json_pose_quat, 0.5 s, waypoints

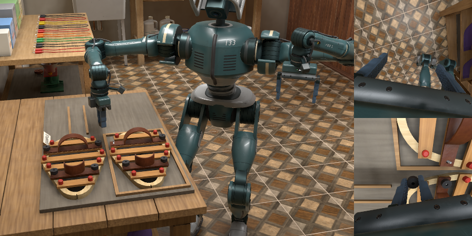R 414 -385 97, 0 0 -100, 73 68 0, 24. L 380 342 274, 0 0 -100, 0 -100 0, 110. Base. Camera 1920 356 855, -88 -25 -41, -28 96 0
{"right": {"position": [0.414, -0.385, 0.097], "rotation": [0.001, -0.400, -0.916, -0.001], "gripper": 0.024}, "left": {"position": [0.380, 0.342, 0.274], "rotation": [0.001, 1.000, 0.000, 0.002], "gripper": 0.110}, "base": [0.000, 0.000, 0.000]}

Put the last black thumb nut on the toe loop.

{"right": {"position": [0.473, -0.312, 0.084], "rotation": [-0.002, -0.262, -0.965, -0.006], "gripper": 0.000}, "left": {"rotation": [0.000, 1.000, 0.000, 0.000]}}
